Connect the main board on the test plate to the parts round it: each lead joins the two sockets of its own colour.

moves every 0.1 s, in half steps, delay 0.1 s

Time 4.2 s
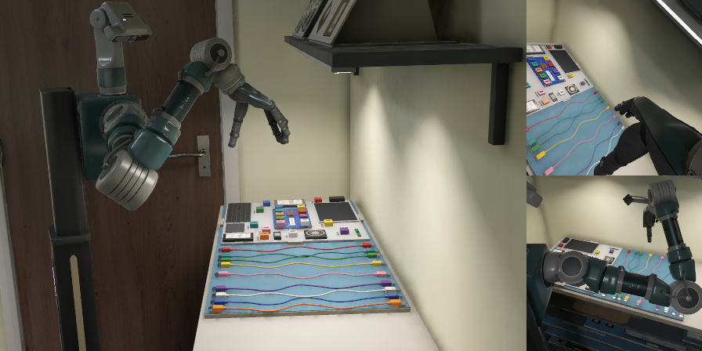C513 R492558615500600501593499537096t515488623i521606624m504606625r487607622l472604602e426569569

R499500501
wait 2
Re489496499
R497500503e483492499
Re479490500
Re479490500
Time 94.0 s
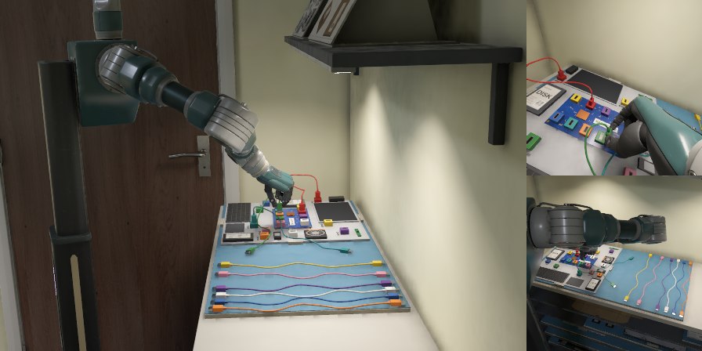C513 R506621703498593537600502500004t515533624i516560625m507544564r490543556l478541552e478549607

hold
hold
hold
hold
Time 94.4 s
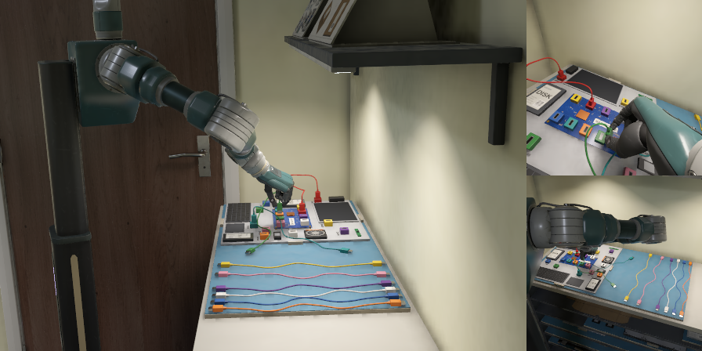C513 R506621703498593537600502500004t515533624i516560625m507544564r490543556l478541552e478549607

hold
hold
hold
hold
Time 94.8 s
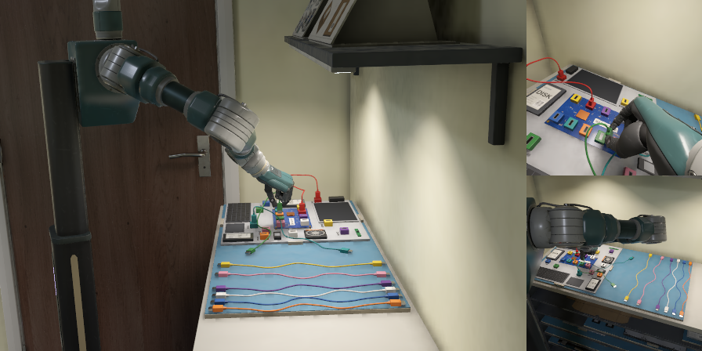C513 R506621703498593537600502500004t515533624i516560625m507544564r490543556l478541552e478549607

hold
hold
hold
hold
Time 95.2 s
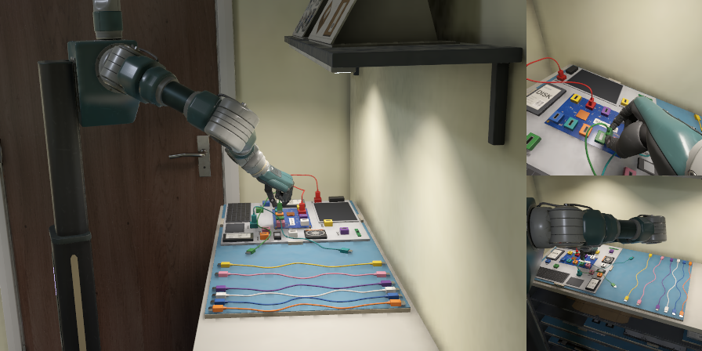C513 R506621703498593537600502500004t515533624i516560625m507544564r490543556l478541552e478549607

hold
R497500508
R498502515
R497504521500500497500
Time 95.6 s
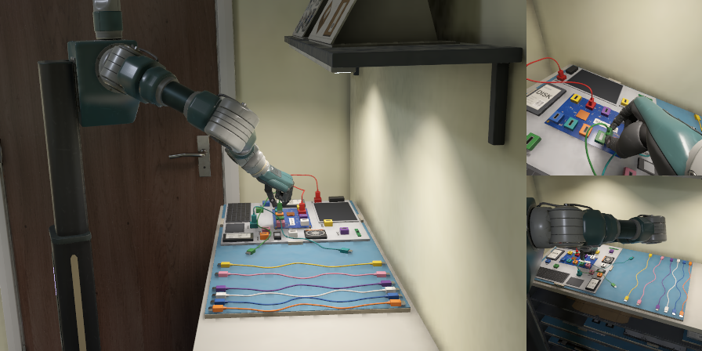C513 R506621703498593537600502500004t515533624i516560625m507544564r490543556l478541552e478549607

R497508524e509508519
R498512518500500497500e508508517
R498512513e504508513
R497512505e500508506
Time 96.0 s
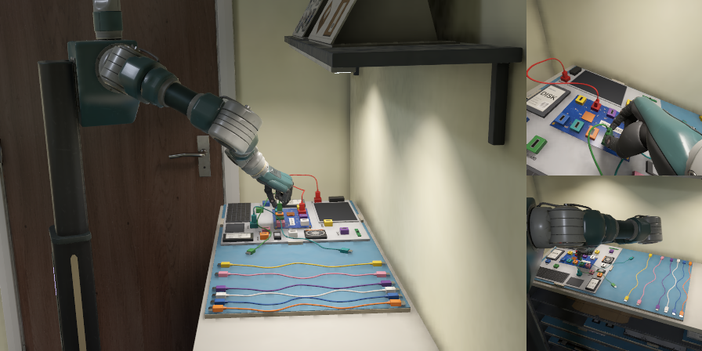C513 R506622708499593538600501501004t515533624i516560625m507544564r490543556l478541552e480551611

R497510503e500504503
R499506501
R499504501
R496502501
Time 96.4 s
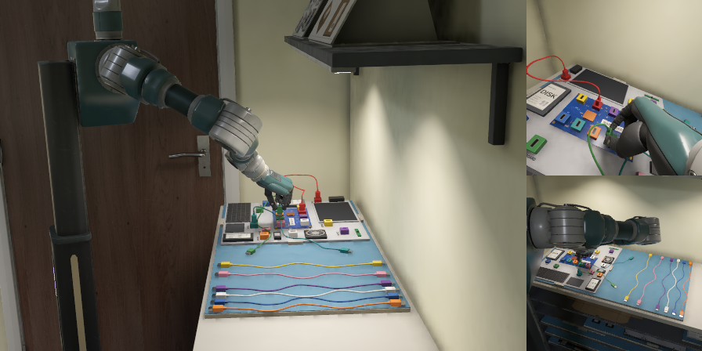C513 R506625708499593538600500501004t515533624i516560625m507544564r490543556l478541552e480552612

hold
R496502501
R497504500499500499500
R497502500490500498500
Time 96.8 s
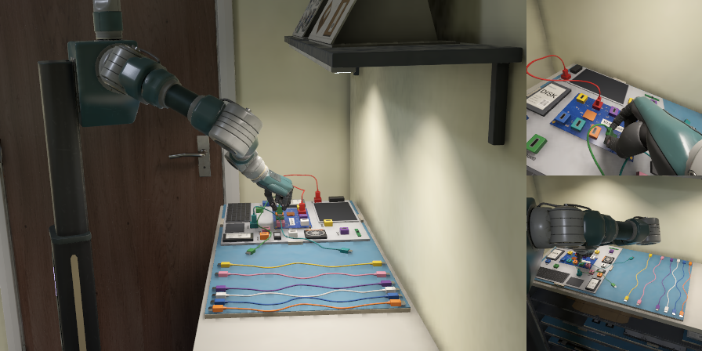C513 R506625708500593538600500501004t516533624i516560625m507544564r490543556l478541552e480552612

R499502499480498499500t500509497
R499502499473496500500t500511496i502490497
R499502496472496498500t500512496i502489497m500501499l500500499
R497502494472496498500t500514496i502487496
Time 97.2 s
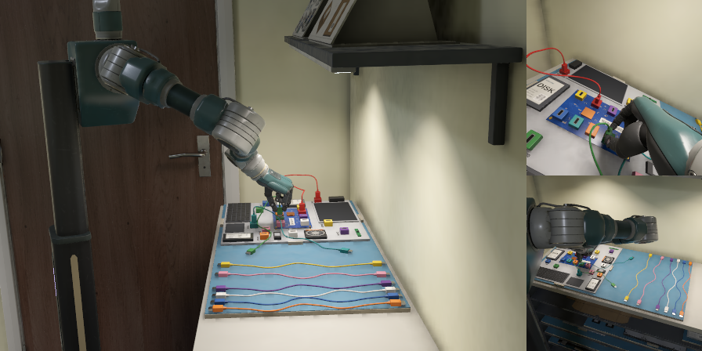C513 R506626708500596527600500502003t516534624i516560625m507544564r490543556l478541552e482552616

R497504494475496499500t500515495i502485495
R497504497483498499500t501516495i503483494
hold
hold
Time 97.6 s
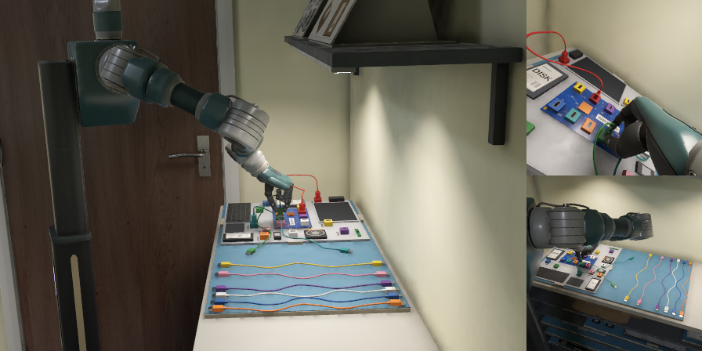C513 R506626706500599511600499505003t516534624i516560626m507545563r490543556l478541551e484551621

R497502497
Rt501520493i502480492
R496502501503504497500t502530486i504470485l501500501
R496502501506506495500t503532485i505467483l501500500e499502499
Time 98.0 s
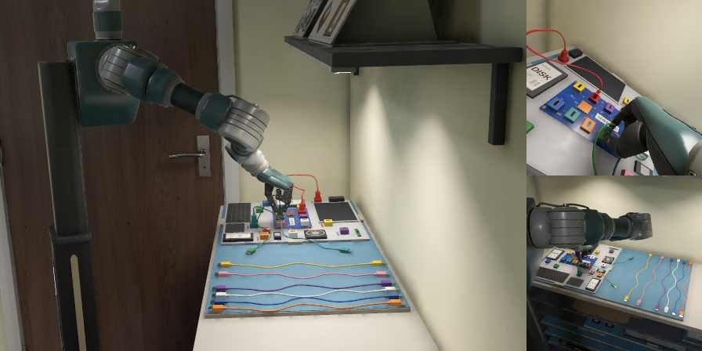C513 R506626706500599511600499505003t516535624i518560626m507545563r490543556l478541551e485551621

R494504500t504533484
R497506500i506467483
R496510498500500497500
R496514498
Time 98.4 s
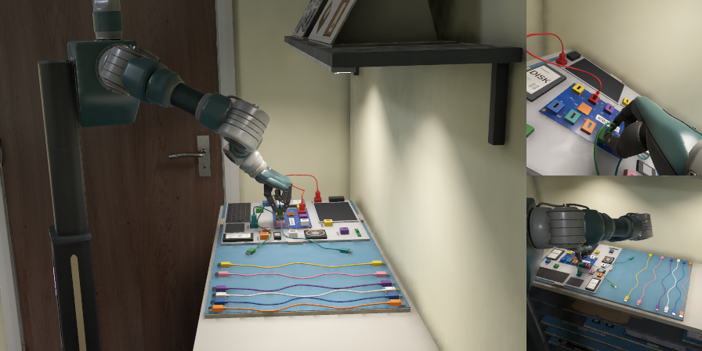C513 R506626706503599513600497502002t515535624i516560625m507545563r490543556l478541551e484552621

R496518498
R496518498499500499500
R495520497499500493500
R493520495498500491500
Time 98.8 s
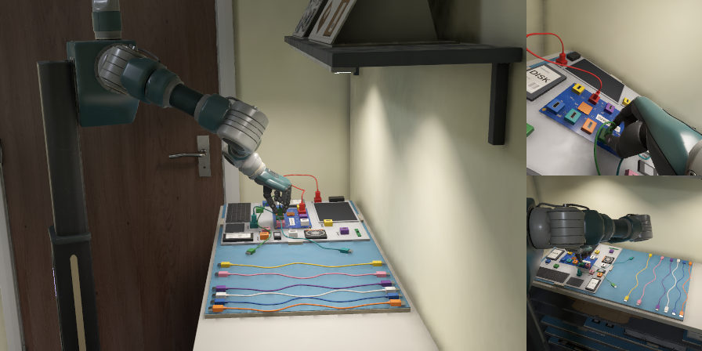C513 R506627706505599514600495502002t516536624i516560625m507545563r490543556l478541551e484553621

R499514499498502504500
R503514500498502518500
R499514501500500506500
R493514501499500487500
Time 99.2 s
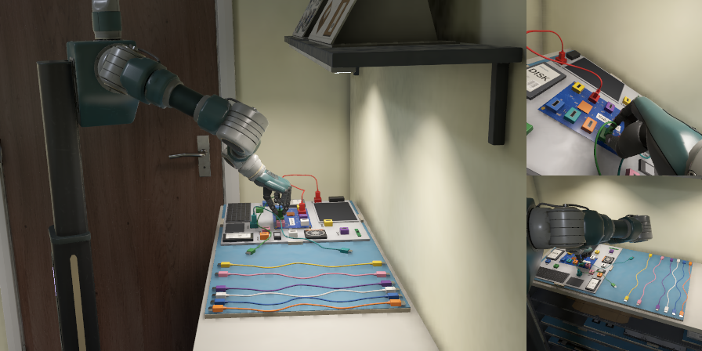C513 R506628706503599514600497501002t515536624i516560625m507545563r490543556l478541551e484553621

R496516501497500497500
R503516500498500515500e504490502
R499516499500500506500e501494499
R492516497499500487500
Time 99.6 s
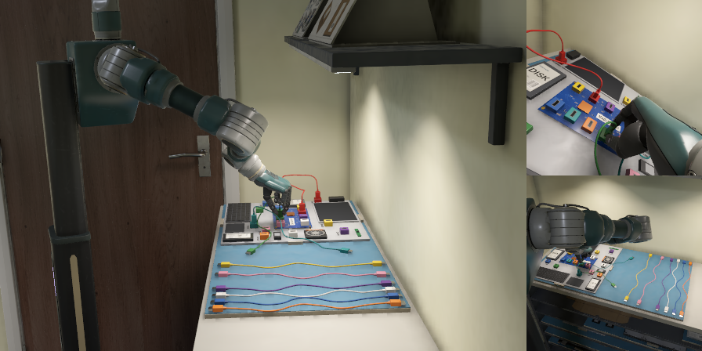C513 R506628706505599513600495502002t515536623i516560625m507545563r490543556l478541551e484553621

R493516498498500491500
R497516500498500504500
R500516500500500508500
hold
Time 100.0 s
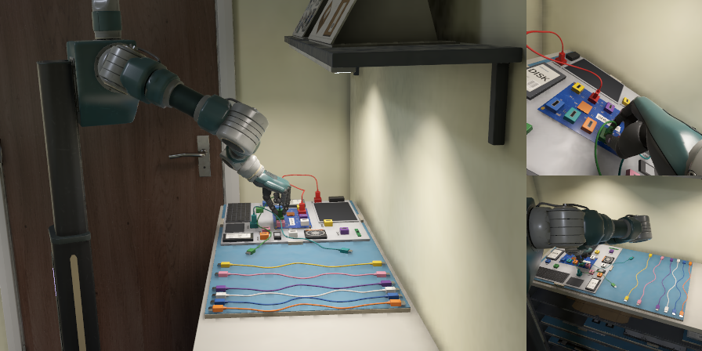C513 R506628706507599514600493502002t515536623i516559625m507545563r490543556l478541551e484553622

R497516500
hold
Rt504529487i506469485l500501500
R497506500t502521492i504477490
R499498501500500500500t501515495i503483494
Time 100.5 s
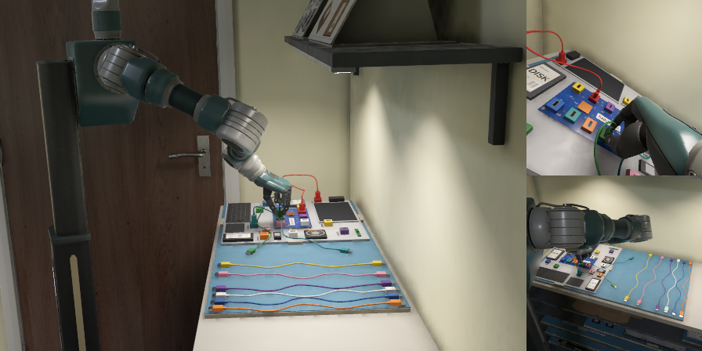C513 R506628706505599514600494502002t515535623i516559625m507545563r490543556l478542551e484553621

R499494501t501511497i502487496
R497492500t501509498i502490497
R496492501t501506499i501493498
Rt500504499i500495499m500499502r500499501l501499501
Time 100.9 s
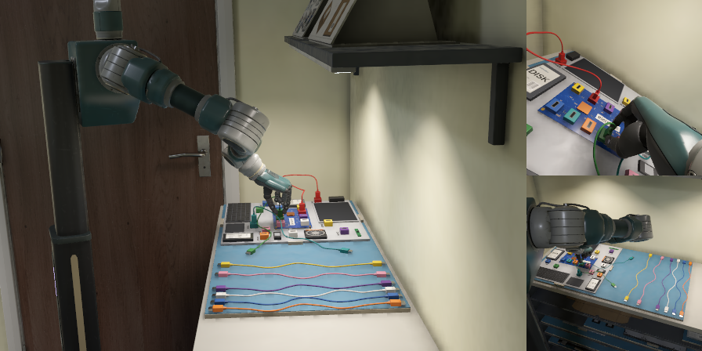C513 R506627706505599514600495502004t515534624i516560626m507545563r490543556l478542551e484553621

Rm500499503r500499503l501499502
Rm500499504l501499503
Rt501503499i501496499m500500502l500499501
Rt500501500i500498500m500500499r500500499l500500499
Rt500499500i500501500
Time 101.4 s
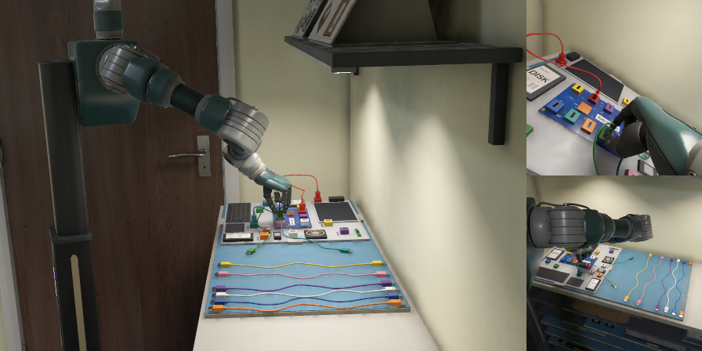C513 R506627706505599514600494502004t515533624i515561626m507544566r490542559l479541553e484553621

Rt500499500m500500498
Rt500498500i500502499r500500499
Rt500497500i500502500
Rt500494500i499506500m500500501r500500501l500500501
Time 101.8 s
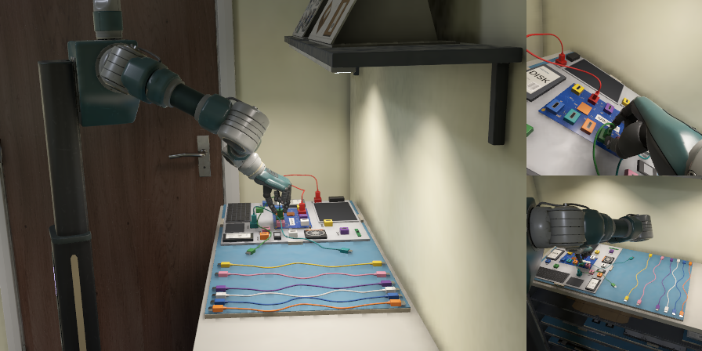C513 R506626706505599514600494502006t515532625i515562626m507544564r490542557l478541552e484553621

Rt500496500i499505500m500498504r500500503l501498502
R499500501i500503499m500499507r500499504l501498505
Ri500500499r500499502
Rm499501504r500498504
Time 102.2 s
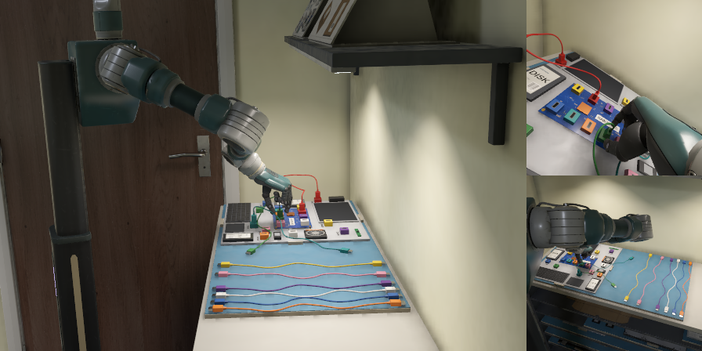C513 R506626706505599514600494502013t515527625i515568626m507543568r490542560l479539554e484553621

Ri500499500m499501503l500500502
Rr500499503l500500502
R497498500m500500502r500500502
R497492500m500500502r500500502l500500502
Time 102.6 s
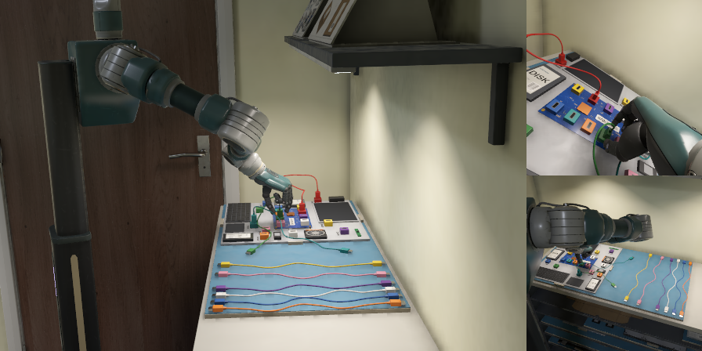C513 R506626706505599514600494502013t515527625i515567626m506544572r490540564l479539558e484553621

R499474501497498500500
R499452501494496500500
R501426499487488498500e516454494
R504410496479478497500e520436493
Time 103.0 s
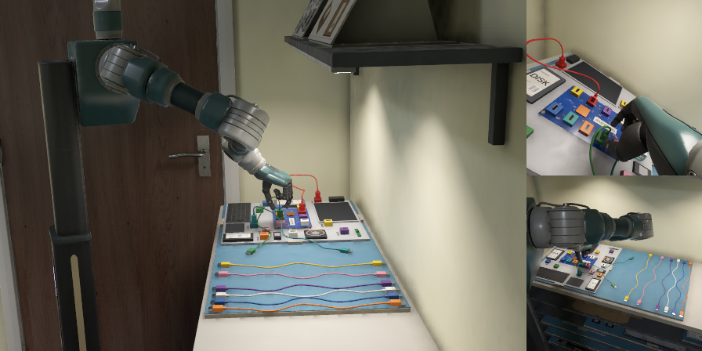C513 R506621706505599512600494503013t515527625i515567626m506543574r490540565l479539560e484550620

R510406491475474499500e518432490
R515418481473474497500e509440484
R523438466472474496500e500450473
R531460454473474494500e492456464
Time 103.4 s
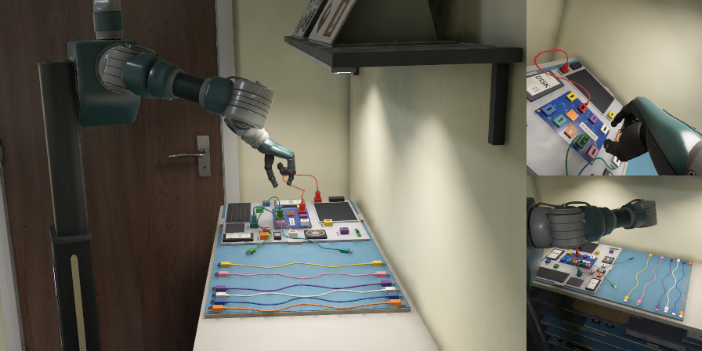C513 R508604703506600497598494521013t515527625i515567626m506543574r490540566l479539560e488538618

R535482447475474493500
R538498444475474493500
R538508444475472490500
R536512444475472487500
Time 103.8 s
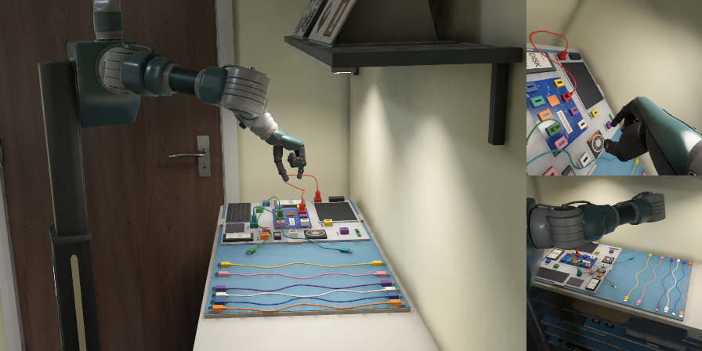C513 R516598691513597480591496540013t515527625i515567626m506543574r490540566l479539560e485530611

R534514445477474486500
R533520444477474486500e479490468
R533524444477474486500
R534528445478472485500
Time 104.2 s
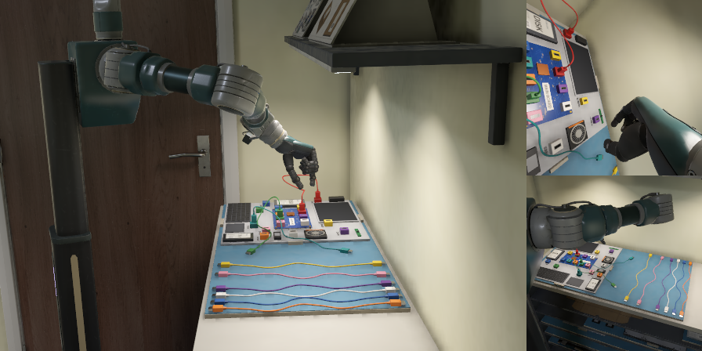C513 R524602679527591468581497558013t515527625i515567626m506543574r490540566l479539560e481529603

R531536445480472483500
R530540444481474482500
R530546444483474481500
R533552444483474481500
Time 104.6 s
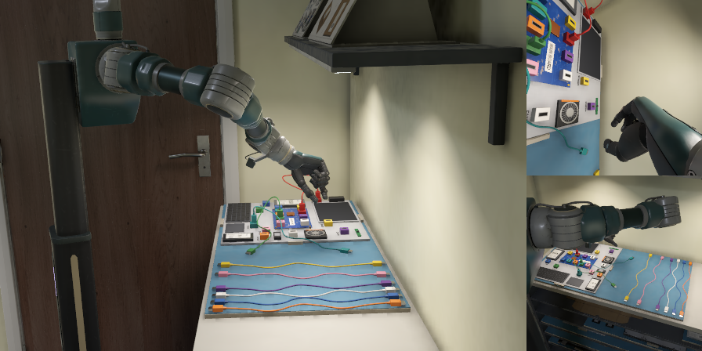C513 R532609667544581462568498573013t515527625i515567626m506543574r490540566l479539560e476530597

R531560445485474481500
R530560449487478482500e490522495
R524556457492484488500e496520501
R519546467497492494500e498520504
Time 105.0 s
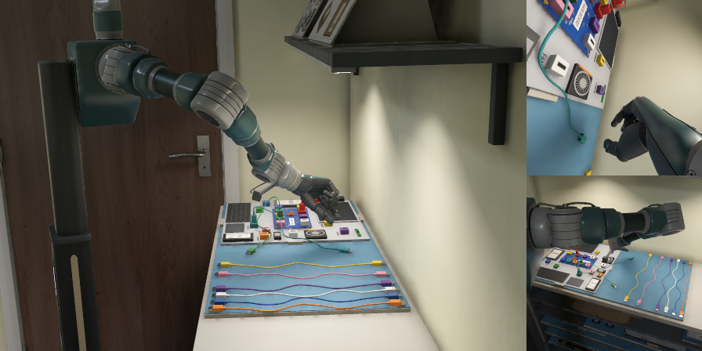C513 R540620655561570462554498584013t515527625i515567626m506543574r490540566l479539560e472534594

R513534478e501514504
R509522486e503512506
R503510495
hold
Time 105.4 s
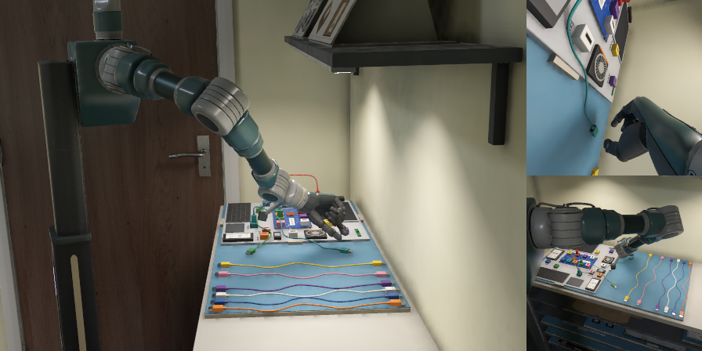C513 R544628650564568464551498586013t515527625i515567626m506543574r490540566l479539560e473537595

hold
hold
hold
R497512503
R496526504
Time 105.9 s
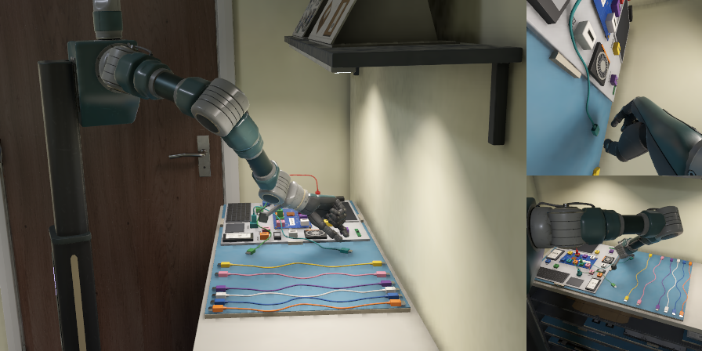C513 R544629649564568464551498586013t515527625i515567626m506543574r490540566l479539560e472537595

R496534504
R497530503
R496522501
R497512503
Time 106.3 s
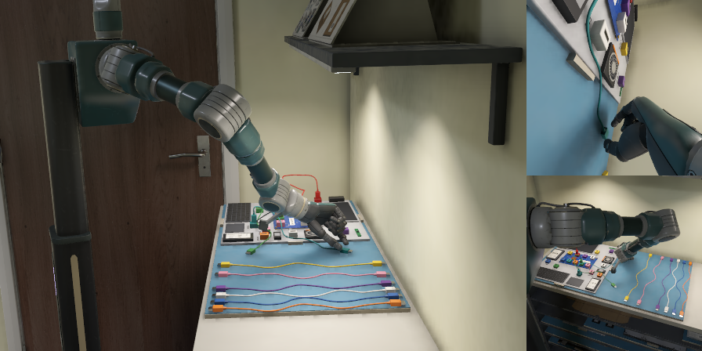C513 R544635649564568463551498586013t515527625i515567626m506543574r490540566l479539560e474541597

R499506501
hold
R496498501
Rt501504500i500497500
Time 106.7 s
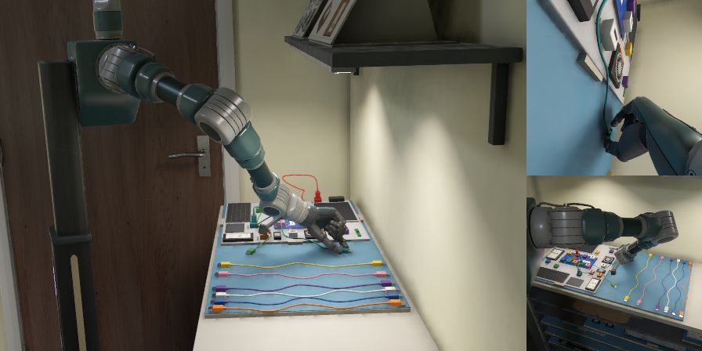C513 R544637650564568463551498586013t514527625i515567626m506543574r490540566l479539560e474542598

Rt500506500i500495500
R499498501i500494500
Rt500506500i500494500
Rt501505500i501494500
Rt500501499i500498499
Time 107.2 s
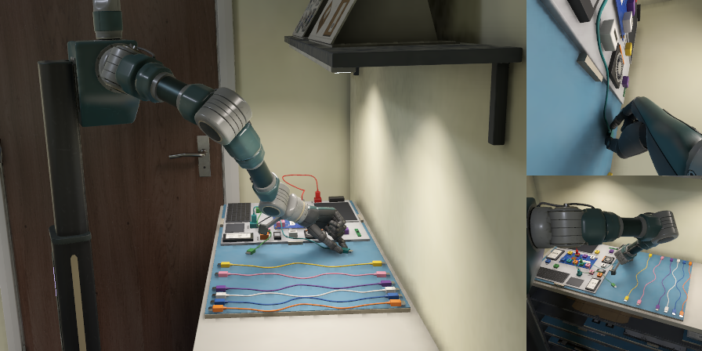C513 R544637650564568463551498586005t514532625i515562626m506543574r490540566l479539560e474542598

Rt501505498i501494498m500500499l500500499
Rt501510496i501490496m500500497r500500498l501500498
Rt501509497i501492497r500500497l501500497
Rt501505499i501495499m500500497
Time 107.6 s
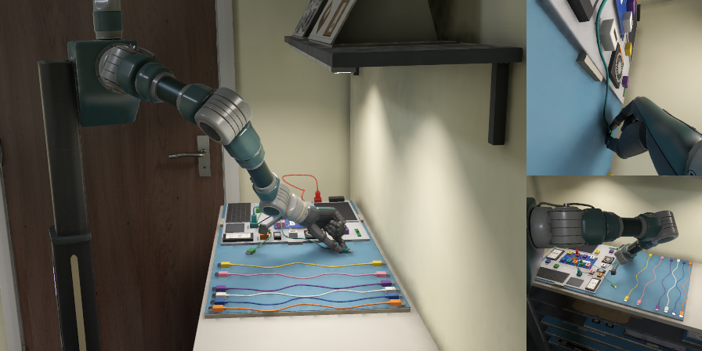C513 R544637650564568463551498586004t515533624i516560625m506544573r490540565l479539559e474542598

Rm500500497r500500497l500500497
Rm500500497
Rm500500497l500501498
Rm500500497r499501499
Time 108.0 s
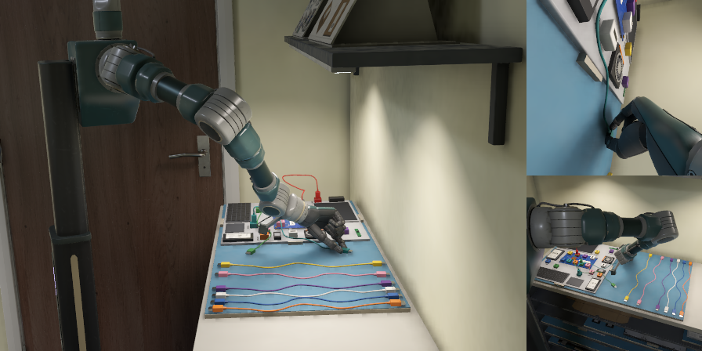C513 R544637650564568463551498586004t515533624i516560626m506544570r491540561l479539555e474542598

hold
R497496503t501507498i501494498r500501499l500501499
R491482514499502501500t501508498i501493498m500500499r500501498
R484464527501506504500t501509498i501492498m500500498l500501498
R478442544508514512500r500501498
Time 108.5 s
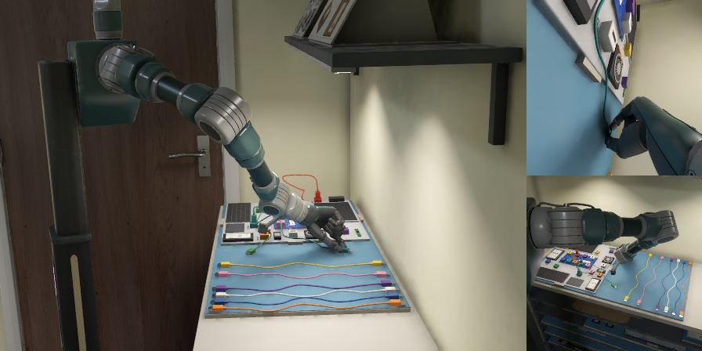C513 R543636651563568463552499586004t515533624i516560626m506544567r490541560l478541554e474542598

R474432555515520519500m500501498e514462504
R474432561517524522500t500510497i501491497r500501498
R474440561519526524500t500509497i501492497
R473448557520526522500m500500499l500500499
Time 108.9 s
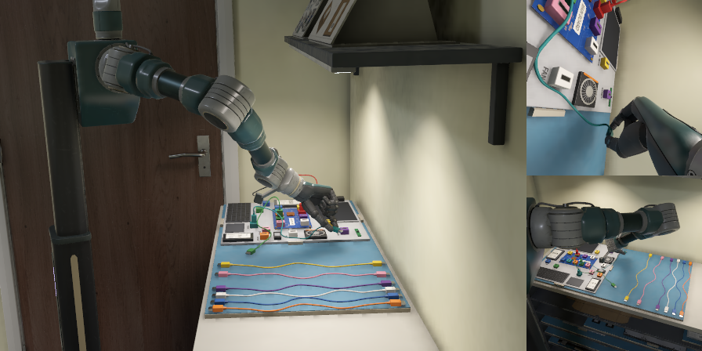C513 R538624661550578462562498578004t515533625i516560626m506545564r490542558l478541552e476535599

R473454554520524522500
R473460554522524521500
R474462555523526520500e516486518
R474466555523526517500e516492521
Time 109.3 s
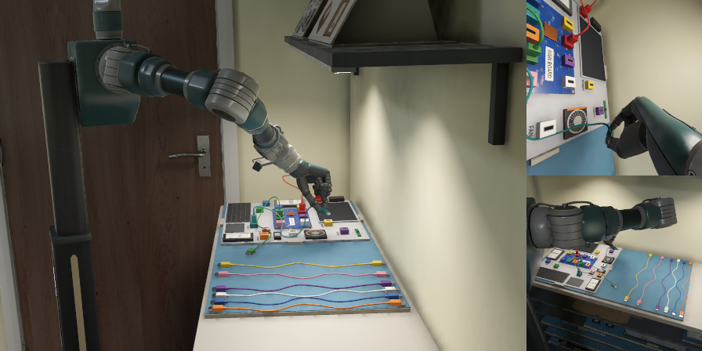C513 R532615673530590468575498566004t514534624i516560626m506545564r490542557l478541551e479532602

R472470555523524517500e515494519
R470474554525524515500t502508498
R472476555526526514500
R470482556528526513500
